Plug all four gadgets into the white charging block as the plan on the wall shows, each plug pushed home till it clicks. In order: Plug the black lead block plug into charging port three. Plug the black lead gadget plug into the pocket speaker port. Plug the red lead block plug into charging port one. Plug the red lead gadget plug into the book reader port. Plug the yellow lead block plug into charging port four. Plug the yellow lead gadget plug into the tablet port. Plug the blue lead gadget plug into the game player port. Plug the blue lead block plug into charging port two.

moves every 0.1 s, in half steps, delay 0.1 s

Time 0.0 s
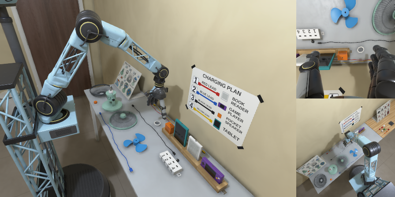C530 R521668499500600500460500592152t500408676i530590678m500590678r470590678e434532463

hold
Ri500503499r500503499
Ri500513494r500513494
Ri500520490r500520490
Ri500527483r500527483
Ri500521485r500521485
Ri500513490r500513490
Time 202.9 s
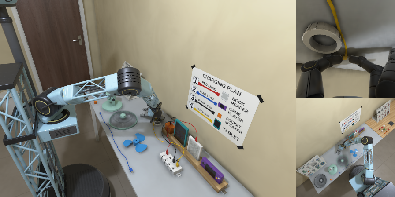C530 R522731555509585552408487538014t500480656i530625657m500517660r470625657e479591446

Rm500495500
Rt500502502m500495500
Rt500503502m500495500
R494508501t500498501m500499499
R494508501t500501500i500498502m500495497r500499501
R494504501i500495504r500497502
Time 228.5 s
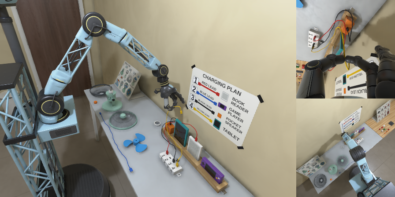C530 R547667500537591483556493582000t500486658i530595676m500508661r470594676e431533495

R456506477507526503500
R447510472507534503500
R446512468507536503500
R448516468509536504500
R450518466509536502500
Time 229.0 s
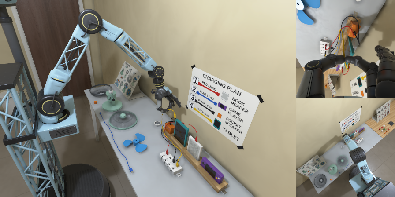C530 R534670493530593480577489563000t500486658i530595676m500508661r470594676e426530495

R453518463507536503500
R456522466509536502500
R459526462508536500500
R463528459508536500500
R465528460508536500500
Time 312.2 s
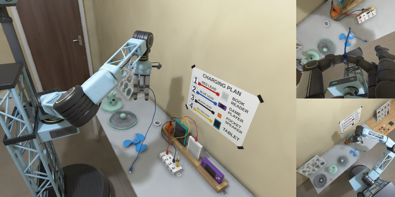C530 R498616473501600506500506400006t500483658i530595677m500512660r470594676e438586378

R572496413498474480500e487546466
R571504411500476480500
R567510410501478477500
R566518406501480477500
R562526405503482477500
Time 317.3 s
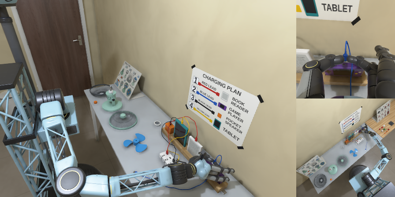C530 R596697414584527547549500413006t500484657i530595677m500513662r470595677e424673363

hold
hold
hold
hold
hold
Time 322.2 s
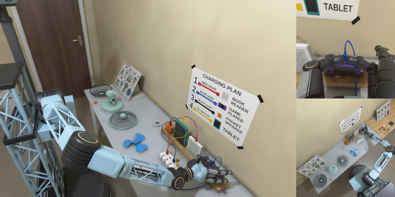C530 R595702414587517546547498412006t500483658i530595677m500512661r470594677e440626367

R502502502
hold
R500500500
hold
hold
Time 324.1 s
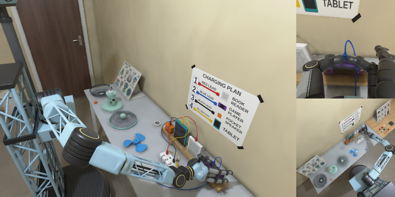C530 R596702414587522545547498412006t500483658i530595677m500512661r470594677e441622369

R498502500
R498502500
R498502500
R500502500
R500502500
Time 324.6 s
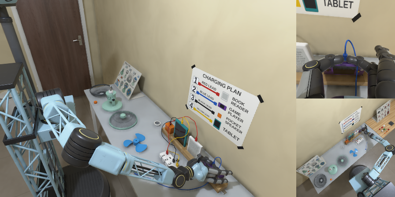C530 R595702414587522545547498412006t500483658i530595677m500512661r470594677e441623368

hold
hold
Rt500506497m500492496r500501500
hold
Rt500507496m500490495
Rt500508496m500488494
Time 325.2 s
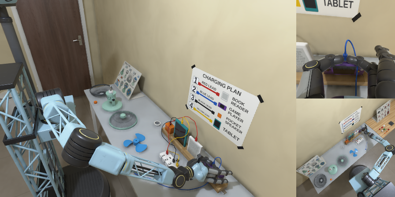C530 R595703414587522545547498412006t500483658i530595677m500512661r470595677e441623368

Rt500509495m500487493
Rm500485491
Rt500510494m500484490
hold
R500502500500504500500
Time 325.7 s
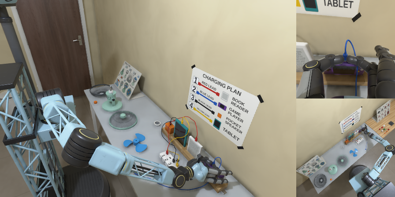C530 R595703414587522545547498412006t500484658i530595677m500512661r470595677e441623368

R500502500500506500500
R498502500500504500500
R500504500
R500504500
R500504500
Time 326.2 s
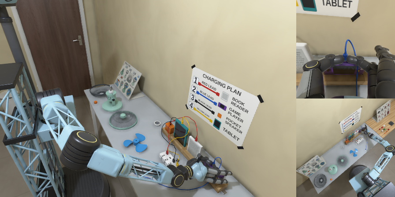C530 R595703414588522543544498410006t500484658i530595677m500512661r470595677e439625367

hold
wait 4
R500502500499500504500
R502502502495502507500
R502502502495500507500
hold
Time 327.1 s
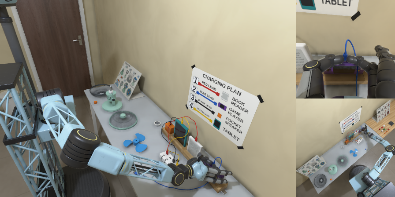C530 R595703414587526542544498410006t500484658i530595677m500512661r470595677e440622368

hold
R500504500
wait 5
R500506502
hold
hold
R502508502m500483489
hold
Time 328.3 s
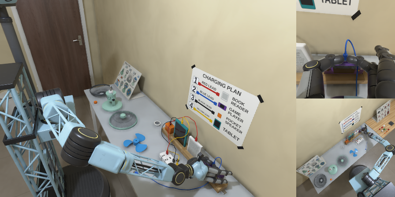C530 R596703414587526542544498410006t500484658i530595677m500513661r470595677e441621368

R500510500
R500508500
hold
hold
hold
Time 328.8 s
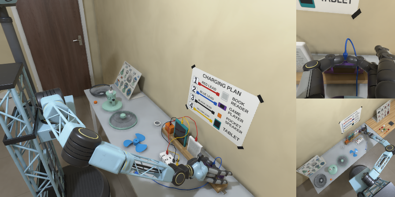C530 R596704414587526542544498410006t500484658i530595677m500512661r470595677e441622368

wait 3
R500500500
hold
hold
R502500500
hold
R500502500
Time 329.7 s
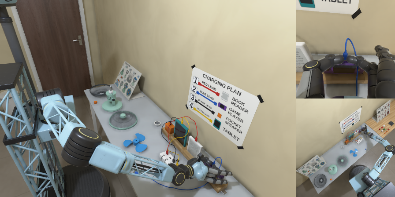C530 R596704414587526542544498410006t500484658i530595677m500512661r470595677e441622369

R500504500
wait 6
R500502500
R500500500
R500498500
R500496500
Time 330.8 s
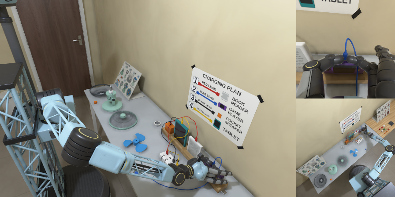C530 R596704414587526542544498410006t500484658i530595677m500512661r470595677e441622368

Rt500507497i500499500m500487492r500499500
R500498500t500504498m500491494
hold
hold
Rt500505497m500492495
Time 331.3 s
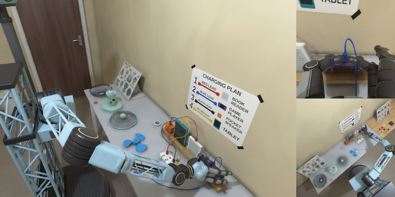C530 R596703414587526542544498410006t500483659i530594677m500512660r470594677e441621368

hold
hold
R500498500
R500496500
R498496500
R498496500
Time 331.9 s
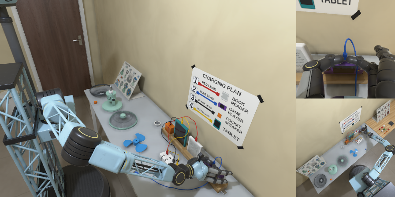C530 R596703414587526542544498410006t500483659i530594677m500512660r470594677e441621368

hold
hold
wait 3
R500500500502500500500
R500500498503498497500
R500502498503496495500
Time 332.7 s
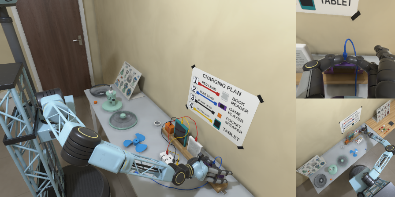C530 R595703413587525543545499410006t500483659i530594677m500512660r470594677e441621368

R500502498505494495500t500506496i500501500m500493496
R498500500505494497500
R498500500503496497500
R500502500
hold
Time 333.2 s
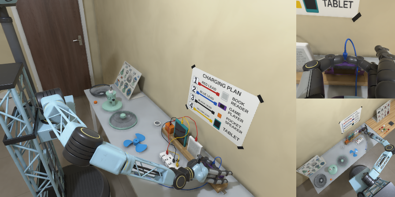C530 R595703413586521547548500412006t500483658i530595677m500512660r470594677e442622369

R500502500
R500502500
hold
R500502500
hold
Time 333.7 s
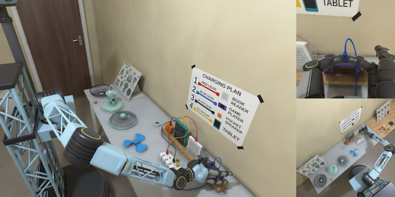C530 R595704413586521547548500412006t500483658i530595677m500512660r470594677e442623369

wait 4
R498502500
hold
R500504500
R500504500m500492497r500501500
Rt500507496m500491496
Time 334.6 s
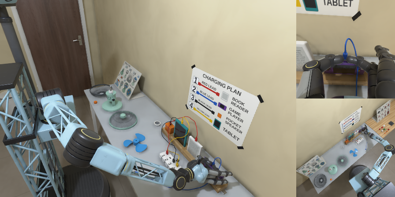C530 R595704413586521547548500412006t500483658i530595677m500512661r470594677e442623369

Rt500507495m500489495
Rt500508495m500488493
Rt500509494m500486492
Rt500510494m500484491
hold
hold
R500502502m500484490
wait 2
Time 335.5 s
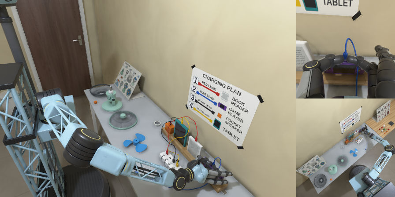C530 R595704413586521547548500412006t500483658i530595677m500512661r470595677e442623369

R501502504
hold
hold
hold
R500504500
R502504500
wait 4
R500504500
hold
hold
R500504502
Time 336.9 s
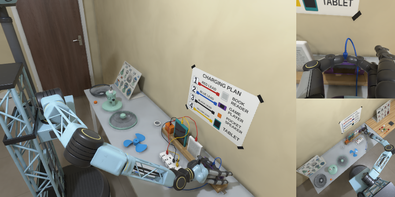C530 R596704413586521547548500412006t500483658i530595677m500512661r470595677e442624369

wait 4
Rt500505497m500491495
R500502500t500501500m500499500
R500500500t500499500m500501500
hold
R500496502t500498500m500502500
R500494502t500498500m500502500
R502492502t500495500i500502499m500505500r500502499
